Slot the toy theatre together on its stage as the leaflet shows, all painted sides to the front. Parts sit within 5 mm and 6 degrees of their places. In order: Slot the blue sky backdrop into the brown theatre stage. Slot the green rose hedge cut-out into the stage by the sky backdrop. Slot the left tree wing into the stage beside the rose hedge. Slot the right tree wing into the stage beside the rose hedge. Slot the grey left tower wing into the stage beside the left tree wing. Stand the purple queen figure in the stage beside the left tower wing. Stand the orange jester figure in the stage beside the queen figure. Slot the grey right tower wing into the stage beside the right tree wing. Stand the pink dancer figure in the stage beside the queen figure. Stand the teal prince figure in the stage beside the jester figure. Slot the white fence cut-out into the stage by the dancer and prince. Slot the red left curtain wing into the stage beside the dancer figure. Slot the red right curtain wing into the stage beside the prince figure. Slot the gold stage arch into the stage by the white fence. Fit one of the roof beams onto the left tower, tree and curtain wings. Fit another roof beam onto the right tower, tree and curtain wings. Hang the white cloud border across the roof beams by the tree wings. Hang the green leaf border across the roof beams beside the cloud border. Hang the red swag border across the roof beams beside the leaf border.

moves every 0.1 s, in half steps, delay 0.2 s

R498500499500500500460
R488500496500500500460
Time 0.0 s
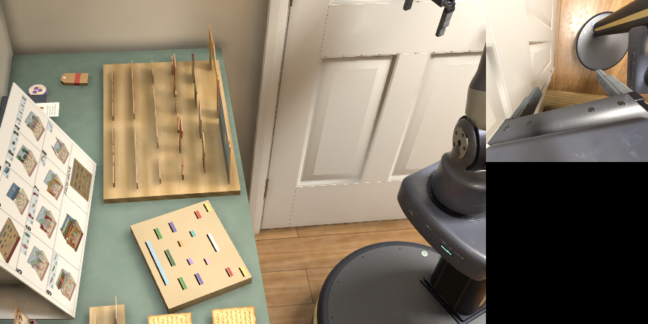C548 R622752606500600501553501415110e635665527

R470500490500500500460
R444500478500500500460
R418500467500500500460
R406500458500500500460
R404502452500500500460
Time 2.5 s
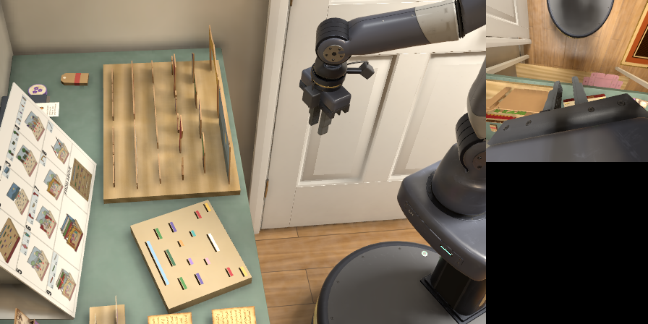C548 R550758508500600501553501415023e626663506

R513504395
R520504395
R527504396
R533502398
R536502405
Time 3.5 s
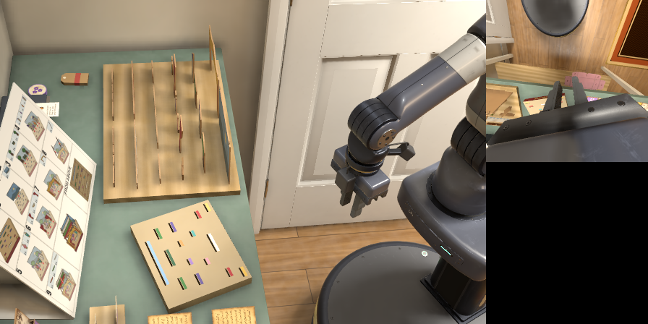C548 R563760460500600500553500415023e628663499

hold
R500498503500500500500
R500500500
R500500500
B502497497
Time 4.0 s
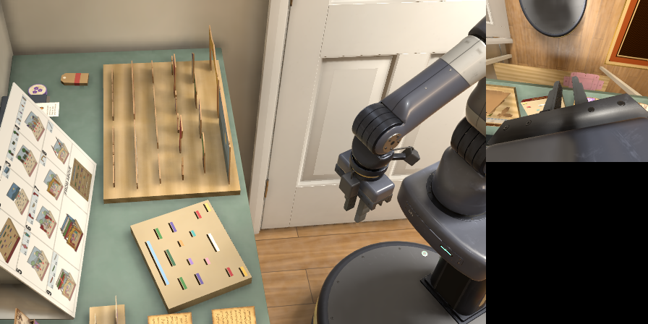C548 R564760458500600500553500415023e628663498

B509490488
B517481476
B525471465
B531463456
B535456448
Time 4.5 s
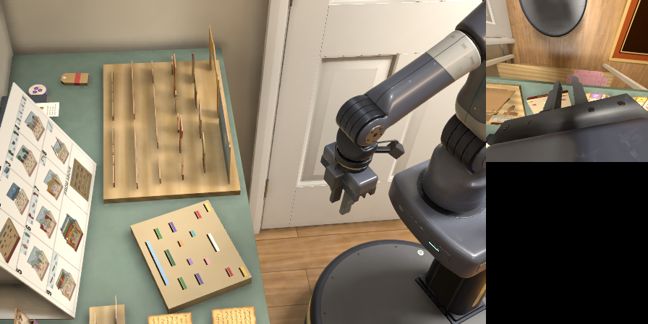C548 R555760464499600500549500413023e622663501

B538453444
B540451442
B539452443
B536454445
B533459451
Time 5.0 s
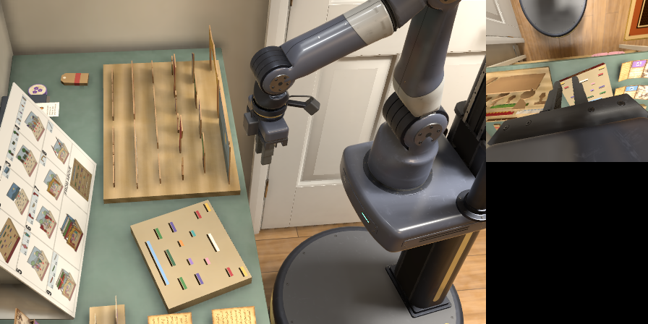C548 R517760497500600500530500405023e592663518

B528466459
B521475470
B514484480
hold
hold
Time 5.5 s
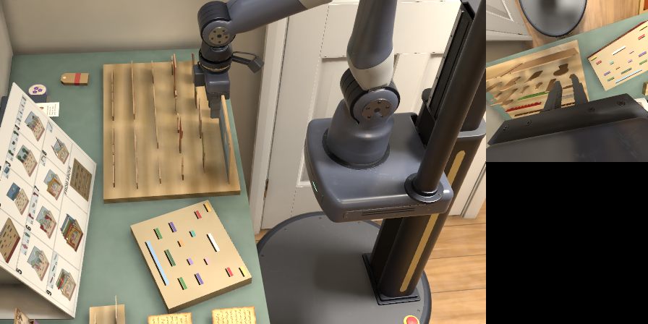C548 R492760528500600500515500401023e567663539

hold
hold
hold
hold
hold
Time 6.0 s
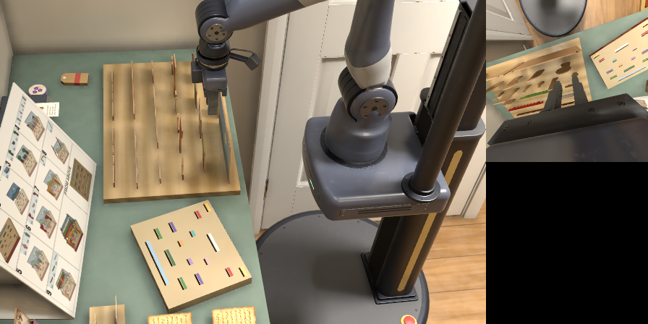C548 R493760528500600500514500401023e567663539

R504500508500488500500
R509500514500476500500
R509500514500468500500
R506500512500464500500
R506500512500464500500
R506500512500464500500
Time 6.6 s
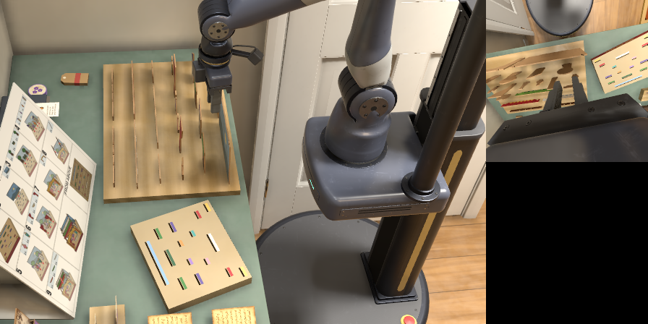C548 R494760530500600500529500404023e568663540

R506500512500464500500
R506500512500464500500
R506500512500464500500
R506500512500464500500
R507500510500464500500
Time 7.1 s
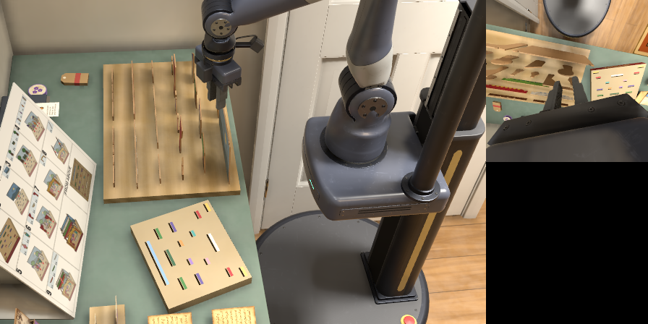C548 R495761533500600500560500420023e570663540

R507500510500464500500
R506502512500464500500
R506502512500464500500
R507502510500464500500
R507502510500464500500
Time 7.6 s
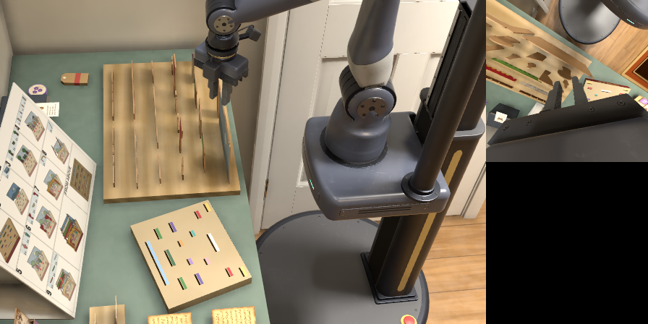C548 R497761537500600500586500448023e572663541

R506504512500462500500
R506506512500464500500
R509508512500464500500
R507508510500464500500
R506510512500464500500
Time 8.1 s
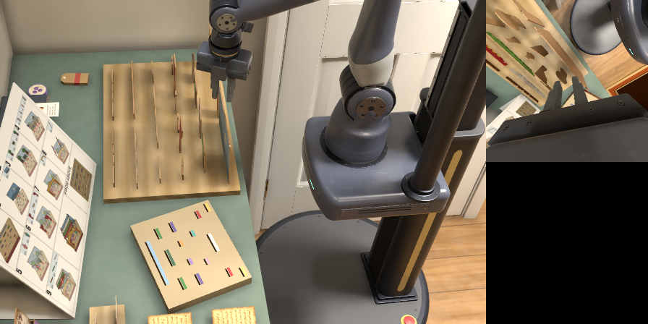C548 R499762539500600500598500481023e573662541

R506516512500466500500
R508530513500472500500
R506544512500480500500
R504544508500490500500
R502534504
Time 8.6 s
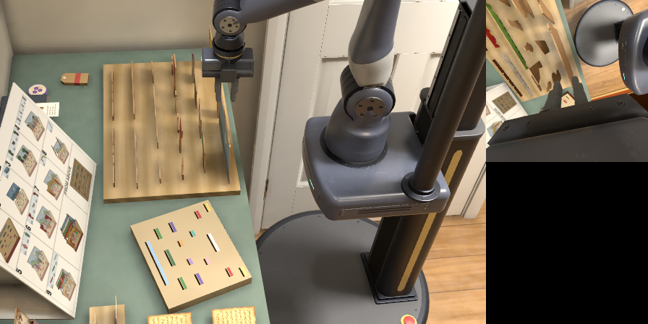C548 R500767542499600500600501510023e572663541

R502518501
R500506500
hold
hold
hold
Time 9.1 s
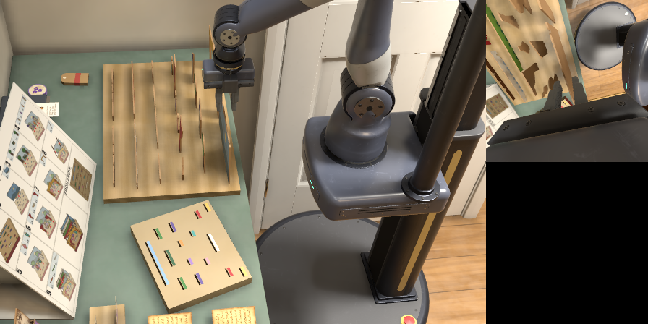C548 R501774543500600500599500514023e567663542

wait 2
R502512501
R503526500
R503540500
R502550501499500502500
R500542500
R502528501
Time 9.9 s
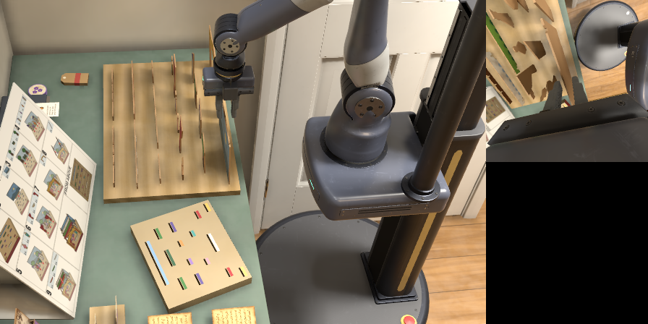C548 R501783543499600500599501514023e561664542

R502514501
hold
hold
R500498500500500500477
hold
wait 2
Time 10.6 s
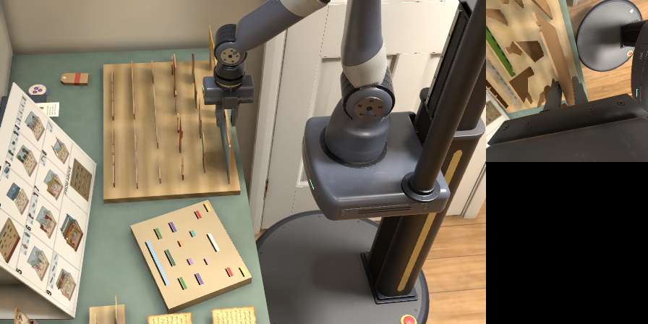C548 R501786543499600500599501514023e558665542

hold
hold
hold
hold
hold
hold
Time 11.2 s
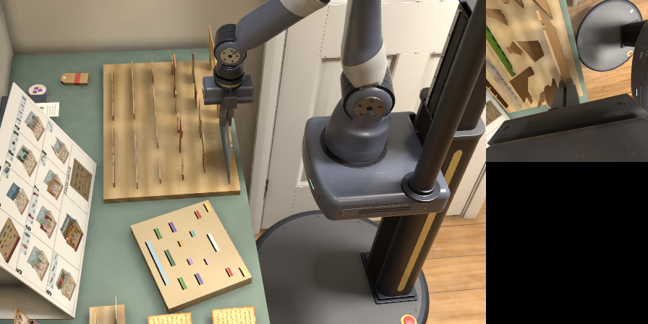C548 R501786543499600500599501514003e558665542

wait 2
R500486500
R498470499
R496448489500502500500
R492434474500506500500
R487436453500524500500
R481448439500546500500
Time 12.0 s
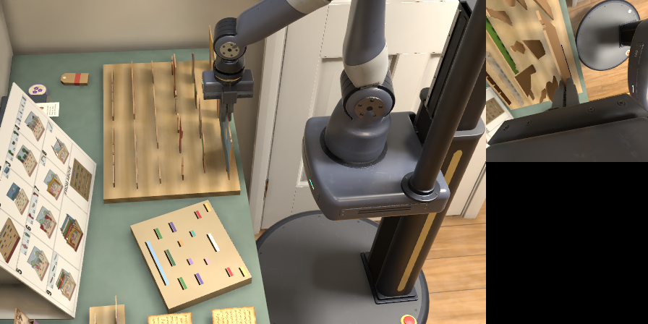C548 R501780542499600500599501513003e563664542

R477462433500560500500
R478474436498566499500
R479480437497568500500
R479484437499568502500
R479486437500568500500
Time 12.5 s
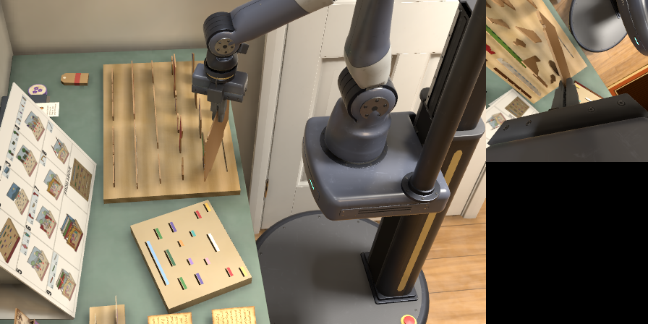C548 R495767524499600500593501464003e565663538

R476488438498568499500
R476492438497570500500
R475492439499570502500
R475492439500570500500
R475494439498568499500
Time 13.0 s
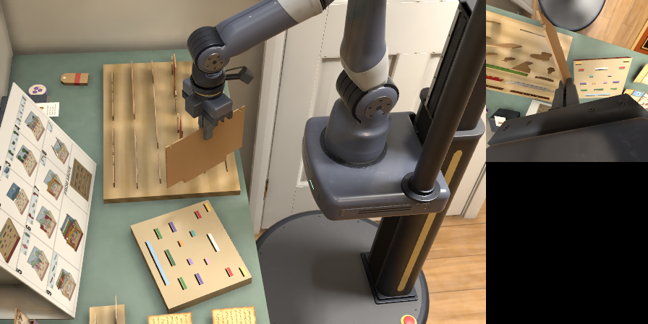C548 R489764507499600500553500415003e558665533

R475496439497568500500
R472496440499570502500
R471496441500568500500
R471498441500568500500
R471502441499568502500
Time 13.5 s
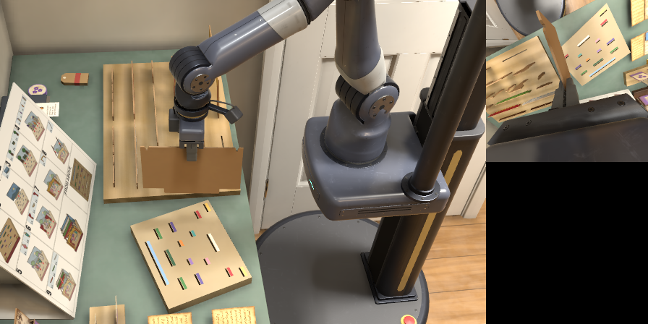C548 R482762490499600500491500400003e549669525

R470504443499568502500
R468506442497570500500
R467510443498568499500
R465520439500566500500
R464530438499560502500
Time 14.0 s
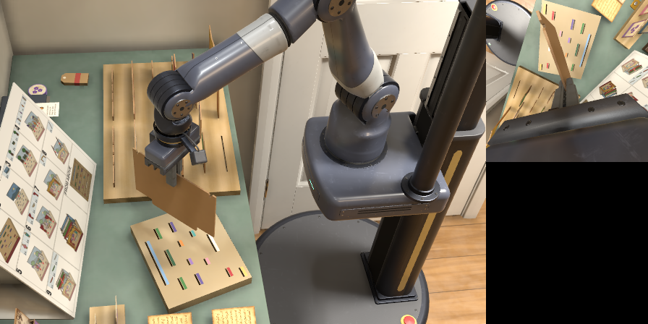C548 R474764473500600499433499426003e539676515

R471546449499540502500
R481558466499518502500
R490552483
R497536498
R500518503
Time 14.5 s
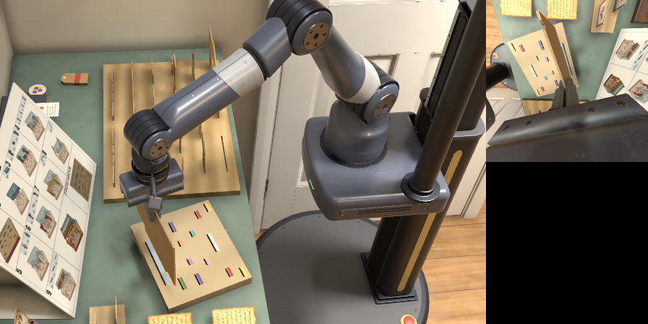C548 R466774460500600500410499456003e531685506

hold
hold
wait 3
R504496505
hold
R502496504
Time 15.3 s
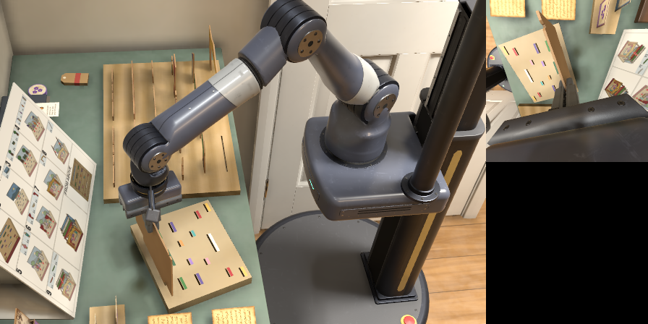C548 R466779459499600499410499456003e529687505

hold
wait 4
R504502501500500500505
R504506501
R504508501
R502508501
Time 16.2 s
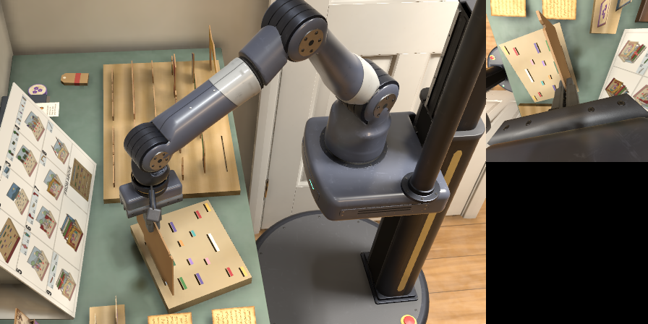C548 R466780459499600499410499456003e529686505

R502508501
R500508503
R500512503501500498500
R499514502501500496500
R500514500501500496500
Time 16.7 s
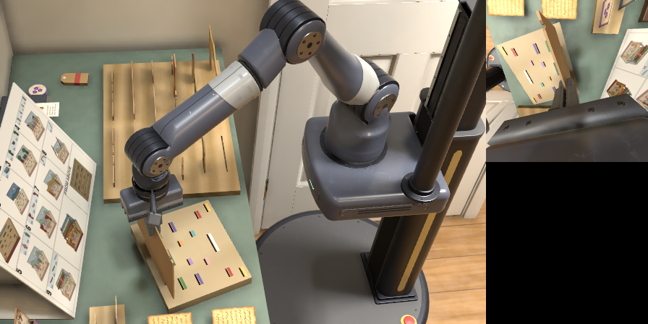C548 R466783459499600500410499456003e528688504

R499512502
R502506501501500498500
hold
hold
R503498502500500500513
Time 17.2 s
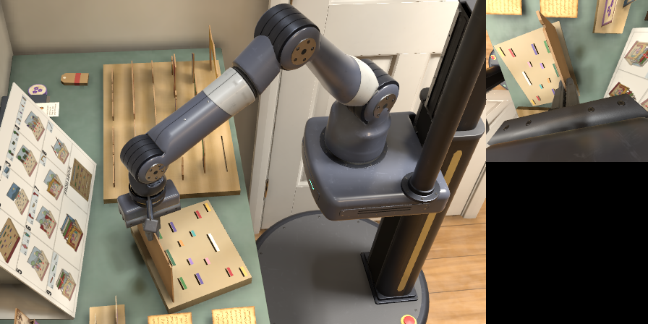C548 R466786459502600501410502456003e526690503

R500496503
R500494503
R500492503
R502478501
R502462504500500500540
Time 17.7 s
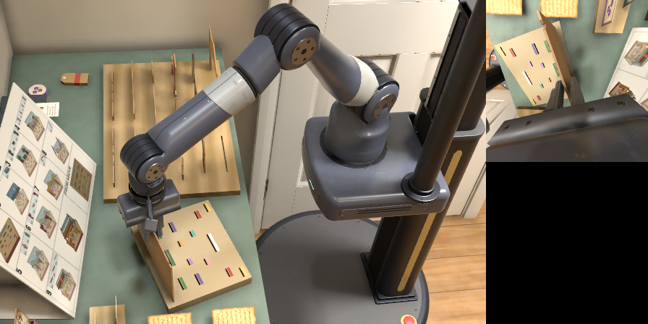C548 R466785459502600501410502456016e527690503

R500448520500500500540
R496442542500502500540
R495450571500512497540
R493464597500522497534
R492478608502532497500
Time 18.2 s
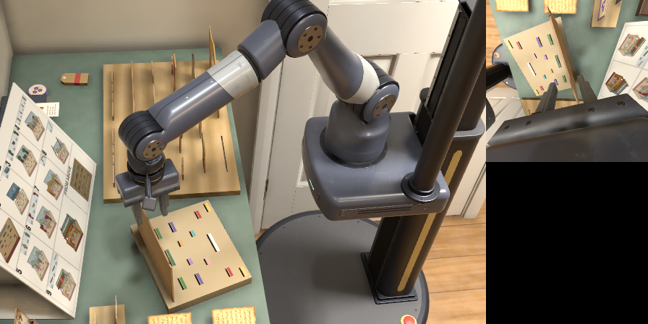C548 R465773467502600500409502459051e530684510

R494488610504540495500
R494496610503544492500
R492498611505546494500
R492502611505544494500
R492502611505544494500
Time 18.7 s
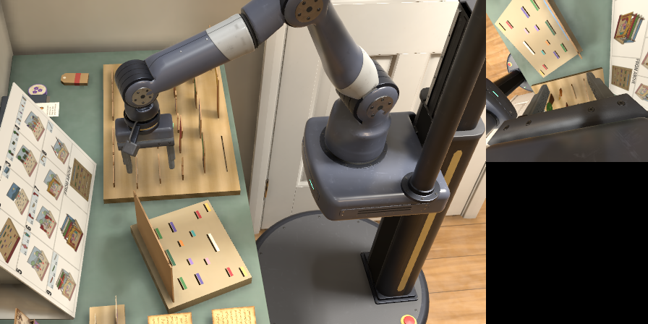C548 R462770497508600501400508496076e531679523

R492504611508544493500
R494506610509544494500
R494508610509544494500
R495508608506542495500
R492508608508542496500
